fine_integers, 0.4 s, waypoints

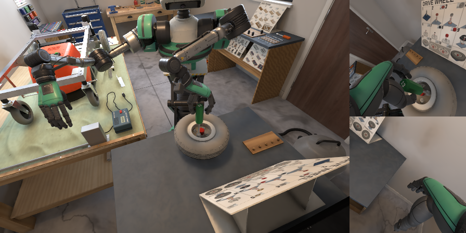R 584 -436 281, 0 0 -100, 89 46 0, 95, tips 15 -8 124, 21 102 126, 4 102 125, -12 103 122, -27 100 104. L 529 79 257, 1 -1 -100, 17 -99 1, 39, tips 15 -19 125, 24 -73 126, 6 -73 125, -10 -40 66, -21 -39 59. Base. Camera 1016 49 690, -72 -11 -69, -8 99 -7
58409,-43594,28092,16300,26852,41,9525,1509,-844,12389,2085,10184,12552,412,10177,12523,-1231,10275,12165,-2745,10049,10438,52859,7919,25651,31216,2603,174,3927,1498,-1919,12458,2404,-7344,12570,624,-7348,12529,-981,-4007,6602,-2145,-3905,5929,0,0,0

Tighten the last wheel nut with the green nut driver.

58368,-43587,28108,16300,26857,54,9538,1479,-945,12417,2094,10243,12493,408,10162,12525,-1235,10270,12164,-2780,10190,10359,52747,7894,25632,30953,4913,44,3977,1489,-1889,12459,2402,-7347,12568,623,-7353,12525,-983,-4011,6617,-2138,-3933,5981,-3,-3,-4
